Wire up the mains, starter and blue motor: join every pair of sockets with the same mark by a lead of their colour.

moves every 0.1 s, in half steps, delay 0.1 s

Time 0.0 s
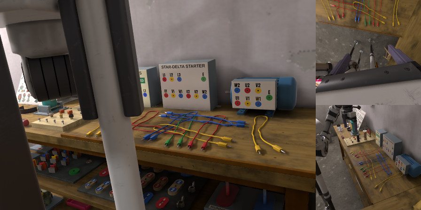C515 R498474425500600500599501485110e423459450

hold
B502503499
B506509495
B512518490
B518527486
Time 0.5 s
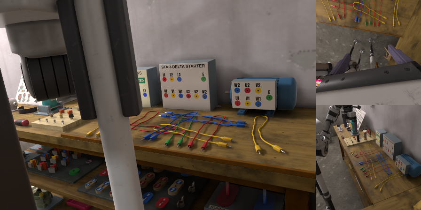C515 R496474427499600501599501484110e422459453

B523534483
B525537481
B525537480
B524535481
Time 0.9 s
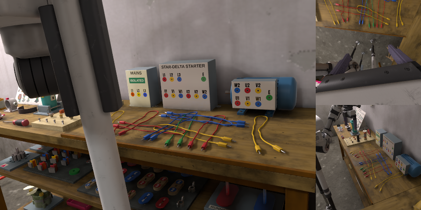C515 R489474436500600501598501479110e416459465

B521531483
B516524487
B510515492
B504506497
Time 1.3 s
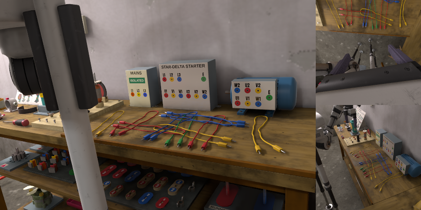C515 R484474442500600500597500475110e412459474

hold
hold
hold
hold
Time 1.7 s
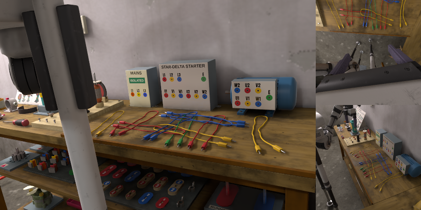C515 R484474442500600501597501475110e412459475

hold
hold
R502510508504516497460
R506524517509534496460e504526522
R508540531511550494460e504542530
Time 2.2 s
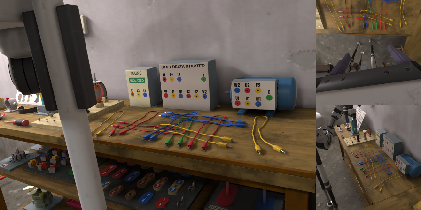C515 R484475443501600502595500468110e412460476

R510552541511556494500e504556538
R515570554511554494460e487562535
R517584564513544491460e466558525
R518592570512526489460e445542509
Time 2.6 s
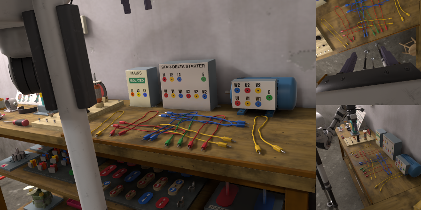C515 R487487452507599509577500436070e412470483

R517592572510508490460e448538505
R517592572511488492500
R519592572511472492500
R518586566509452494500
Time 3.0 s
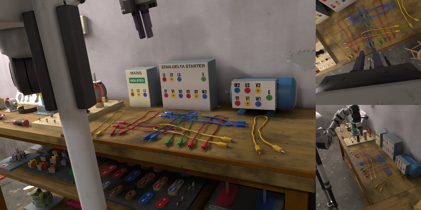C515 R490506467514598516575500434023e403479485

R514574558509438494500
R512560547507430496500e515494501
R510546537506430499500e526492505
R508538529504430499500
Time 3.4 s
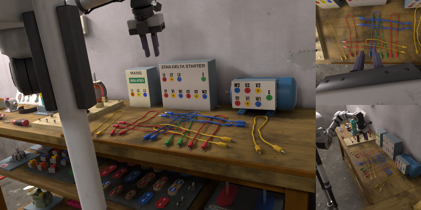C515 R493522478506596526597500477023e404481485

R507532525506430499500
R506528521504430499500
R504528522504430501500
R505530524504430501500
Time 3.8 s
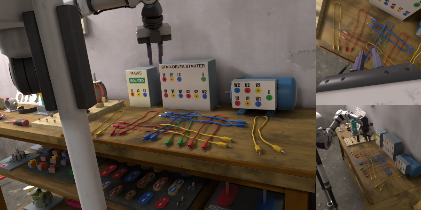C515 R494527483494596529598500520023e409477485

R505532524504430501500
R508534527504430501500
R508542531505436503500
R512560547505458505500
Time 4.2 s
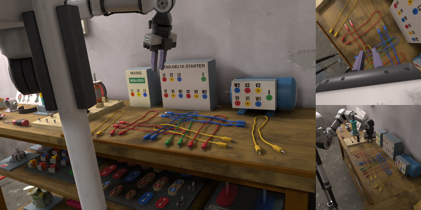C515 R496535489477594524573500568023e420474485

R516578560507484507500
R518590570507500507500
R519592572507508507500
R517592574508508509500
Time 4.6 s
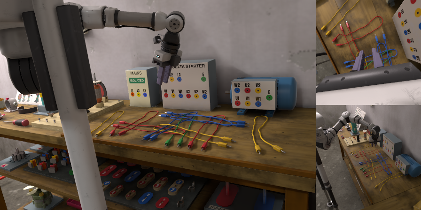C515 R499550500471592526568500573023e426480488

R519590572510504508500
R519588572510498508500
R518582568507492507500e553546508
R516568556507490507500e549536502
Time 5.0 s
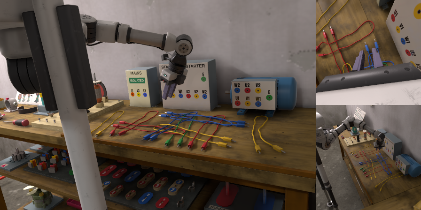C515 R503570517465588531567501574023e437493492

R513548542505490505500
R507524523503494504500
hold
R500500500502500500500
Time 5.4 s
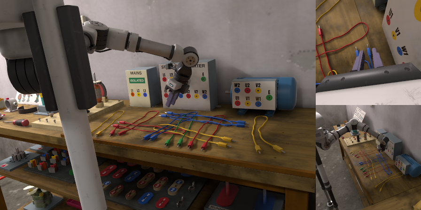C515 R505577522461586531563501578023e443497492

hold
hold
R500512500500498498500
R500526498500496498500
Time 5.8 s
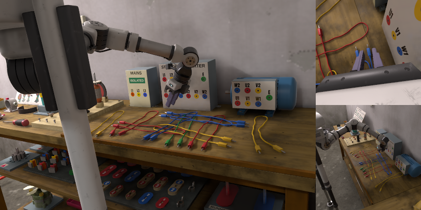C515 R505577522461586532563500578023e443497492

R500534498500496500500
R502532498
R502528500
R500522500
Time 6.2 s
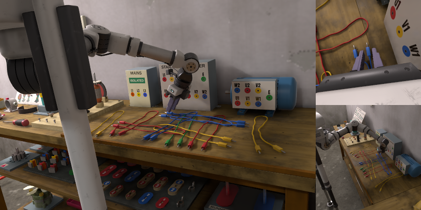C515 R505583522460587531561500579023e444500492

R500518500
R500512500
hold
R500504500
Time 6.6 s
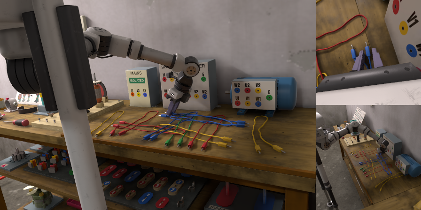C515 R505586522460586531561500579023e445502492

R500504500500498500477
hold
hold
hold
hold
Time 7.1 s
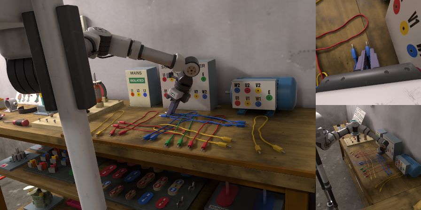C515 R505586522460586531561500580010e445502492

hold
R500496502500504500500
R500480502500510500500
R500464502500516500500
R500458500500522500500
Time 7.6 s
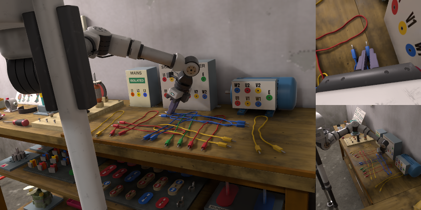C515 R505584522461586532564500577010e443499492

R500462500500528500500
R500466500500530500500
R500474500500524500500
R500486500
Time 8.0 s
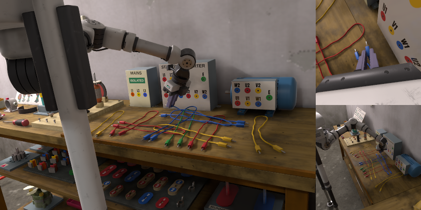C515 R505577522467586539576500565010e439495492

hold
hold
hold
R480494510498514500500
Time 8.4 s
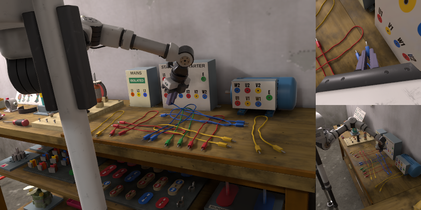C515 R505575522469586540579500561010e438493492

R457488521498530500500
R435486532500542498500
R428486535500548498500
R421484541498554500500e375488487
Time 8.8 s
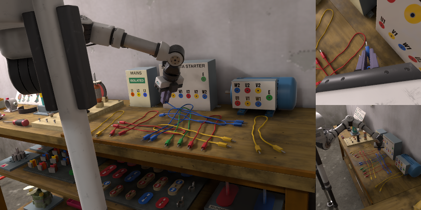C515 R495573527479587545591500542010e421488491

R419478545498556500500e361504480
R421472551498558500500e365500469
R425464554500560500500
R430458557500560500500
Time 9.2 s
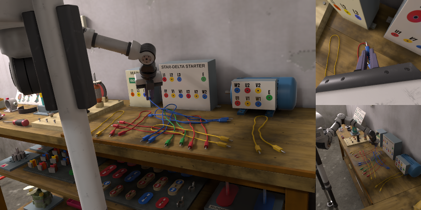C515 R482569535496587548600500509010e401488487

R437466560498558500500
R452502555498554502500
R470538543500550502500
R487554525500540500500
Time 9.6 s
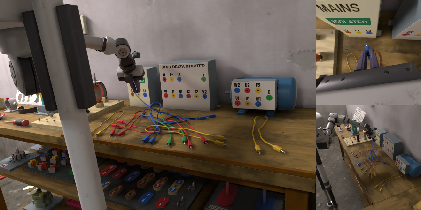C515 R469565547517588545593500464010e381490479

R497546513500530500500
R501526506500518502500
R500510502
hold
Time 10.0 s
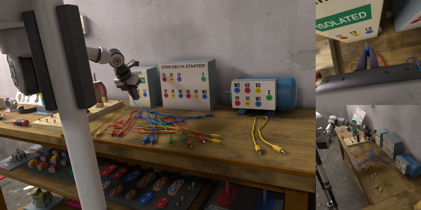C515 R468573550525588541585500448010e380495480

hold
R515496503502500498500
R527490505
R530490508
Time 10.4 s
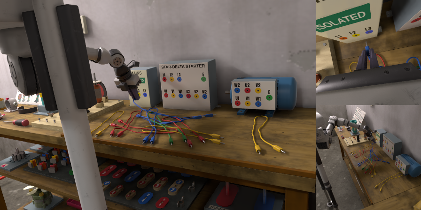C515 R469572550525588541585500448010e380495480

R520494508502500500500
R512498510
R508500509
R506500509
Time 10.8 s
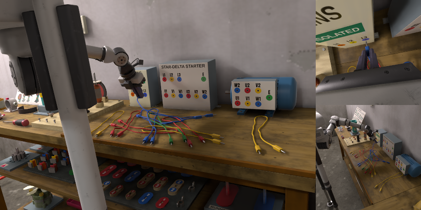C515 R473571552526587542585500448010e383495482

R504500509
R506500509
R506502511
R506502507
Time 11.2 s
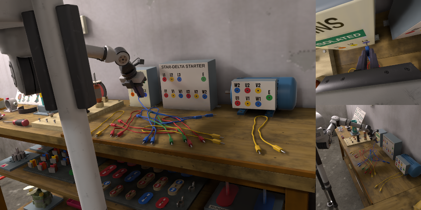C515 R474571554526587542585500448010e385496483

hold
hold
hold
R505502505
R508502511502502500500
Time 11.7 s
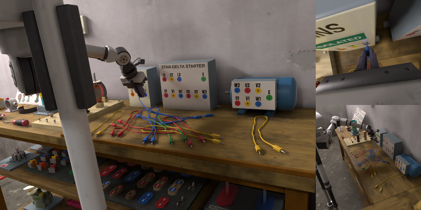C515 R475571554526587542585500448010e386496483

R511502514
R512504520
R515504522504500497500
R515506522
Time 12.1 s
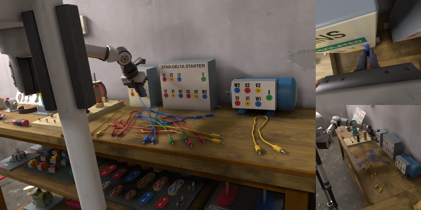C515 R476571556526587542585500447010e387496484

R515506523
hold
R509504514504500497500
R506502507502500498500
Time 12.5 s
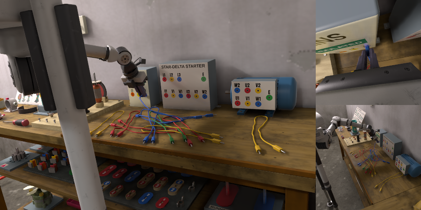C515 R476571556526587542585500447010e387497484

R505502505
R505502505
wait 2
R505502505502500500514
hold
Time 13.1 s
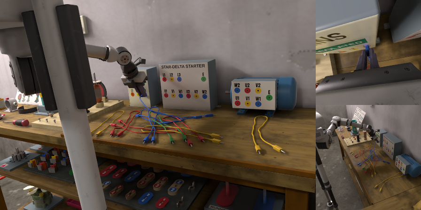C515 R476571556526587542585500448010e387496484

hold
hold
hold
R500500500
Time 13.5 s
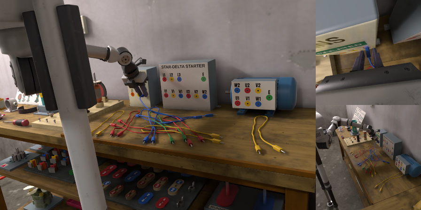C515 R476571557526587543585500448024e387497484

R500490492500504500500
R498470478500512500500
R510454457500520500500
R532450436500530500500
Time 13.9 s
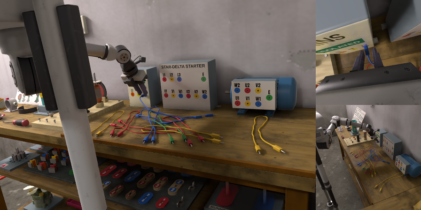C515 R476567554528586542582500443024e386495483

R560460422500536500500
R578476421500536500500
R591492424498534500500
R595504427498534500500
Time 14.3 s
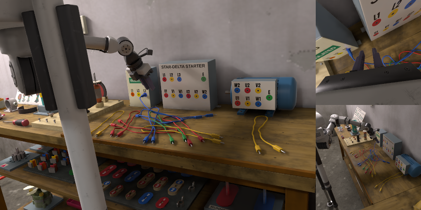C515 R491560536538587533564501423024e387491483

R598508431500532500500
R599512433500530498500
R599516435500530500500
R597522435500530500500
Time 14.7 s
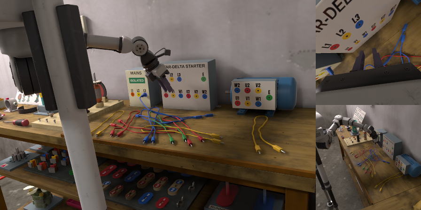C515 R508562524544587524548500412024e395493487

R597524435500528500500
R595528434500528500500
R591534434500528500500
R585540438500528500500
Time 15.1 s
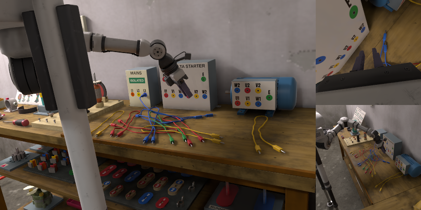C515 R530568509548587514527501404024e414499493

R571540449500524498500
R553536461500518500500
R530526476500512500500
R514512489
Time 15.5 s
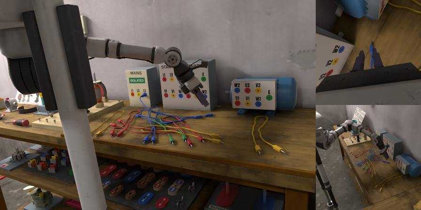C515 R541576500549587507513500401024e424504495

hold
hold
hold
R500512500
R502526500
